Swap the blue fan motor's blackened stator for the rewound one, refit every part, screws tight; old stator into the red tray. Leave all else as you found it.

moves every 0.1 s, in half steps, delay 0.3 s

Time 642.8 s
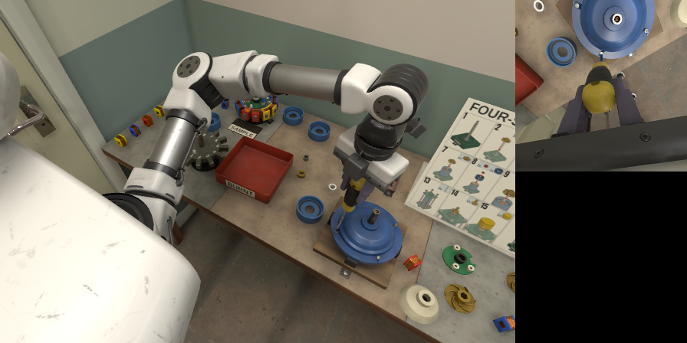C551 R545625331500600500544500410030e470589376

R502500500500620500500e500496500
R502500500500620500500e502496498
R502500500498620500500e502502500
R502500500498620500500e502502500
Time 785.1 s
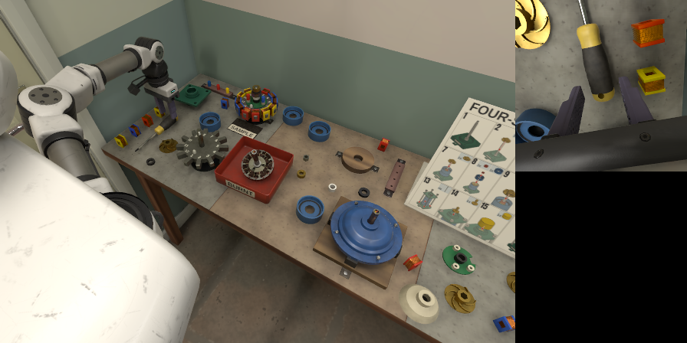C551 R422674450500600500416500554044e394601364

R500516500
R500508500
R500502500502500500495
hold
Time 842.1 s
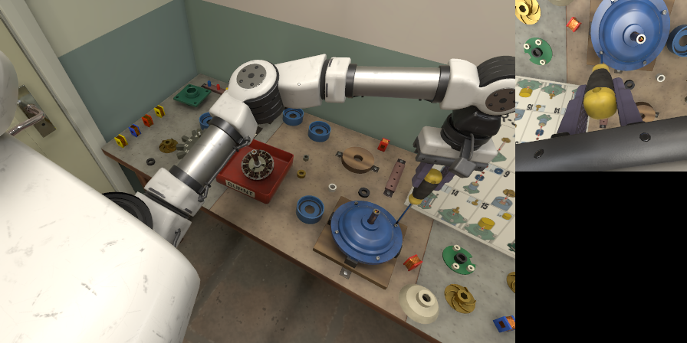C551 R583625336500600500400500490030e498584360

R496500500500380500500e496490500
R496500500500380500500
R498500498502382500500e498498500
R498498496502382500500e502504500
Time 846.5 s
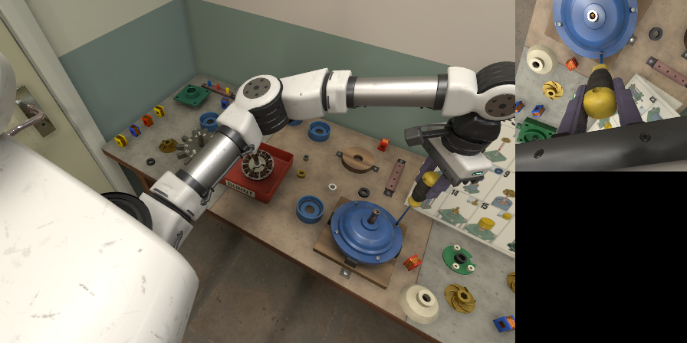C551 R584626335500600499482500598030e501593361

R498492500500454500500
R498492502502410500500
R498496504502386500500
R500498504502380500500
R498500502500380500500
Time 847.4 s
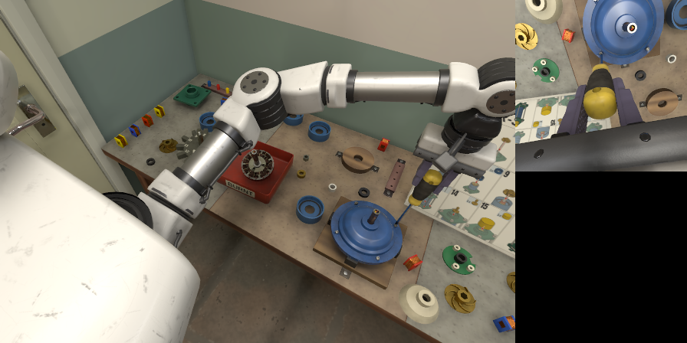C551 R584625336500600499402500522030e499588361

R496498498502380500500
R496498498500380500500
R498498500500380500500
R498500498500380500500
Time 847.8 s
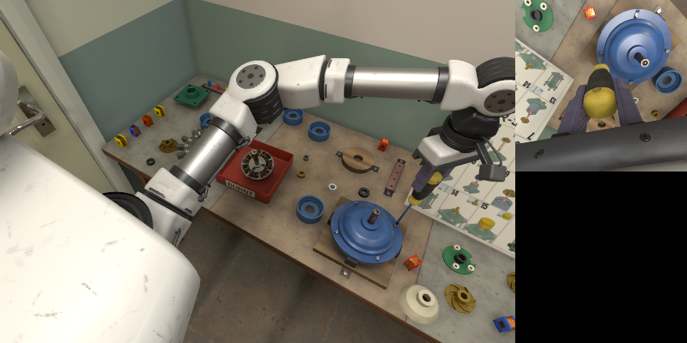C551 R583625336500600500414500450030e497584361

R498500498502380500500e498492498
R498500498502382502500
R500500498502382502500e498498498
R500500496502380500500e502502500
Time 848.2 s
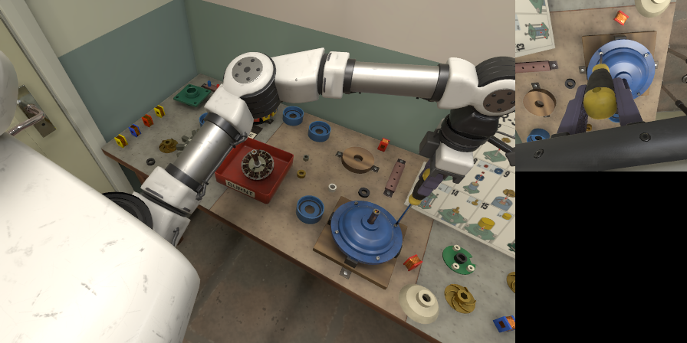C551 R583625335500600500492500400030e496581360

R500500496502380500500
R500500498502380500500e502502500
R502498498502380500500
R502500498500380500500e504496496
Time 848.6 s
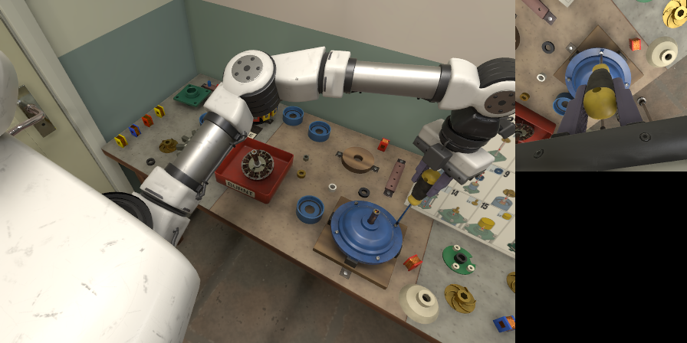C551 R583625335500600500562500422030e496580359

R504502498502388500500e504508500
R502510498500428500500
R500516500500480500500
R498512502500542500500
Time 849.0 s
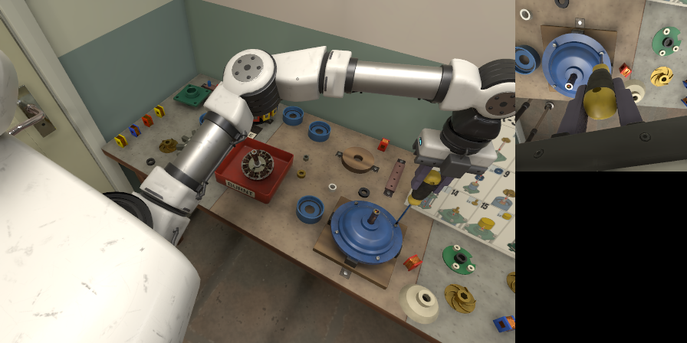C551 R583625335500600500600500495030e497580359

R498508500498590500500
R498508502498616502500
R498508502498622502500
R498508504498622500500
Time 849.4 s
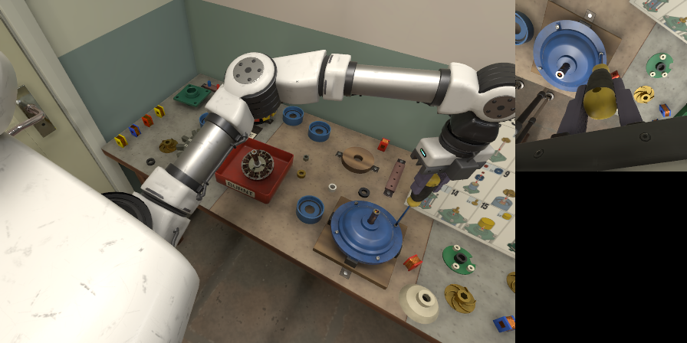C551 R583626334500600500600500496030e497583360

R498508504498622500500
R500508504498622502500
R500508504498622502500
R502508504498622502500
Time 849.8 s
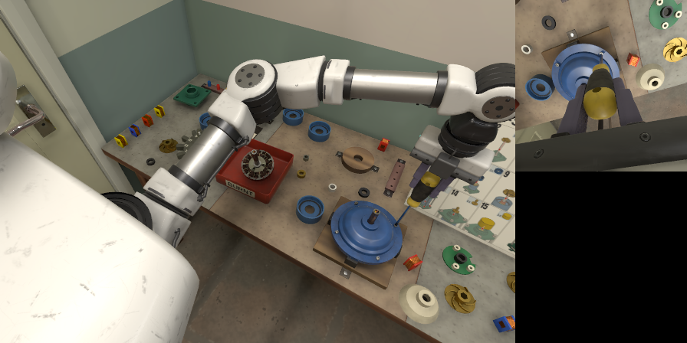C551 R582626335501600500554500416030e498587362

R502510504498622502500
R502510502498622502500
R502510502498622500500e500512504
R502510502498622502500e498496500
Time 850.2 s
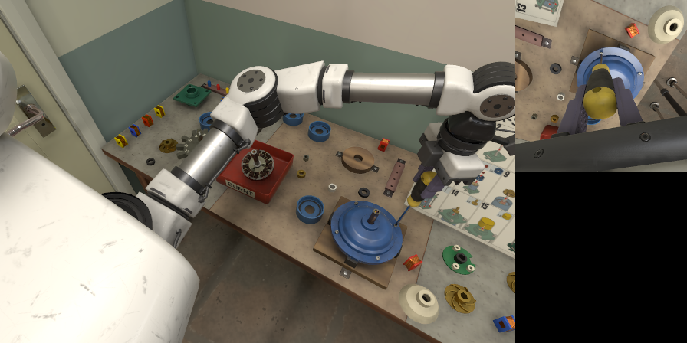C551 R583626336500600500472500404030e499591362

R504510502498622502500e500498498
R504510500498622502500
R504510500498622502500
R502510498498622502500e502498498
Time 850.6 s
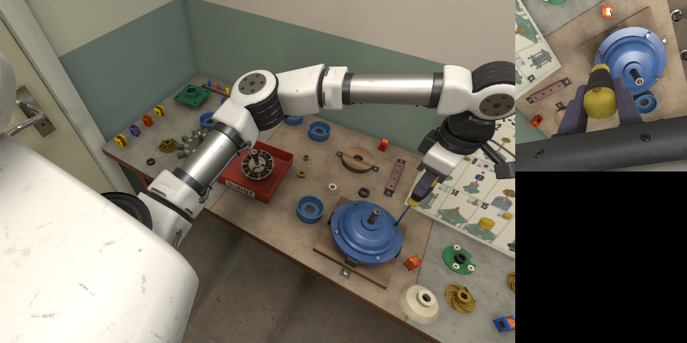C551 R583626336501600500414501449030e499591362

R502510498498622500500e498494500
R502510498498622500500
R502510498498622502500
R502510498498622502500e502498498
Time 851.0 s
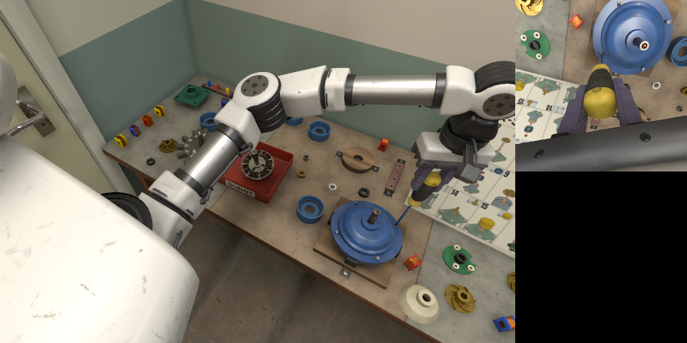C551 R584626336501600500409500541030e500591362

R500510498498614502500e496494500
R500508500498574500500
R500508500
R500508500500508502500
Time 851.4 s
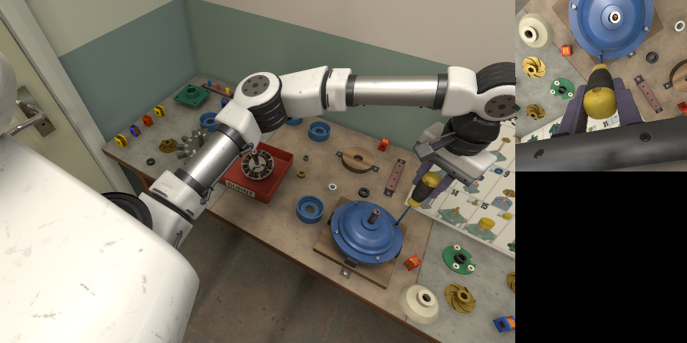C551 R584626335500600500461500592030e500590361

hold
hold
R500502502
R500494502498492500500
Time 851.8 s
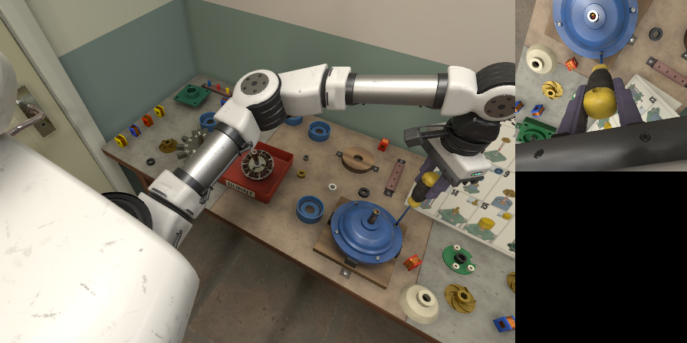C551 R584626335500600500483500599030e500591361

R500492502500452500500
R500492504500410500500
R500496504502386500500
R500498504502382500500
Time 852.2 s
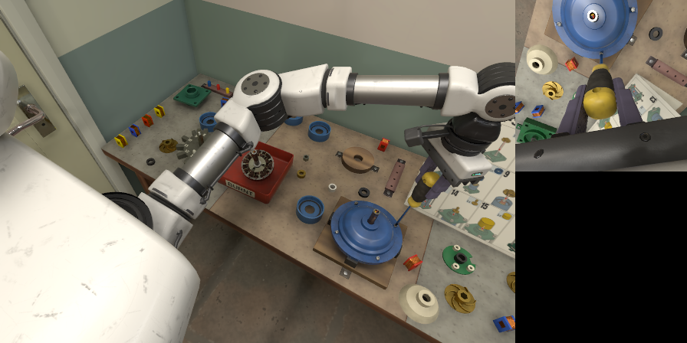C551 R584626335500600500470500595030e500590361

R498500502502380500500
R498500502500380500500
R496500502500380500500
R496500502500382500500
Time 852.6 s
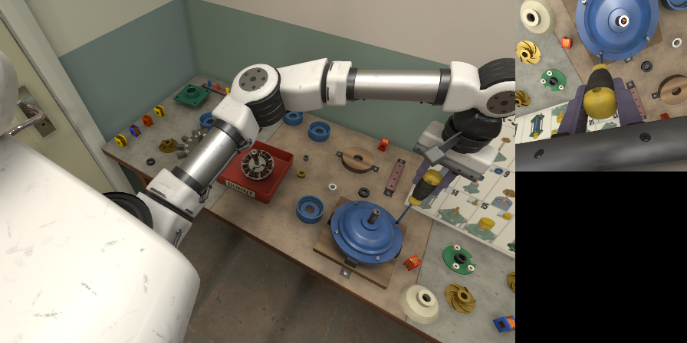C551 R584625336500600500409500542030e499586360

R496498500502382500500
R498498500502380500500
R498500498502380500500e498492498
R496500498500380500500
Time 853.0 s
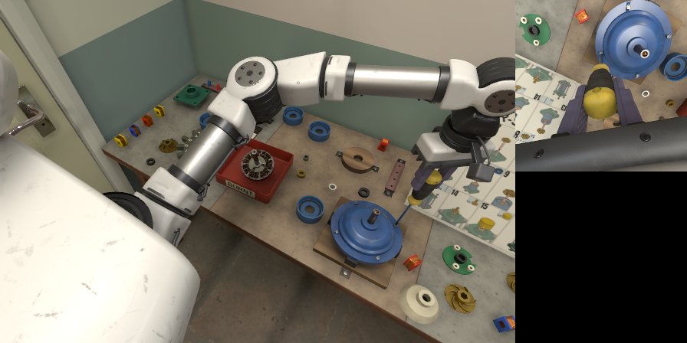C551 R583625336500600500405500470030e497582360

R496502498500380500500e498504504
R498500498502380500500e500502502
R500500498502382500500
R500498498502380500500e502502500
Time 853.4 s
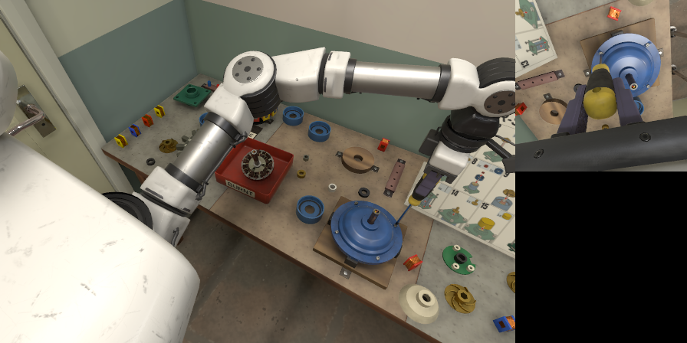C551 R583625336500600500461500408030e496580360

R500500496502380500500
R500500496500380500500e502504500
R500498496500380500500e502502500
R502500498502380500500
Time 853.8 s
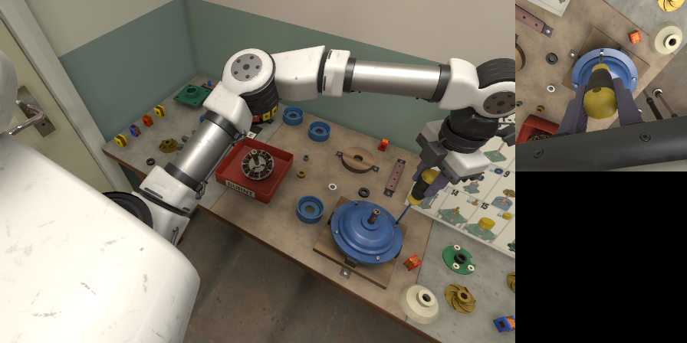C551 R583625335500600500544500410030e496581360

R504502498502382502500e504500496
R504502498502388500500e506504498
R502510500500428500500
R500514500500480500500
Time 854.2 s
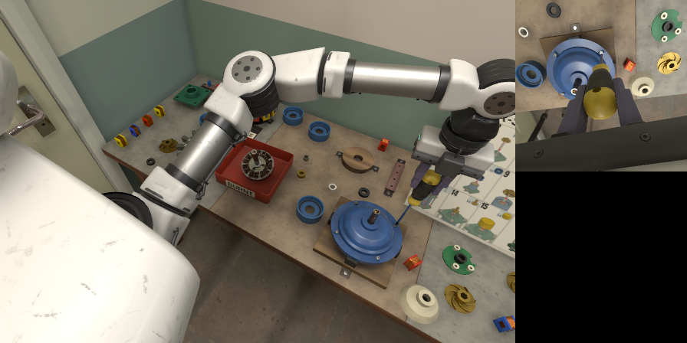C551 R583625335500600500597500475030e497580359

R498512500500542500500
R498508500500590500500
R498508502498616500500
R498508504498622502500
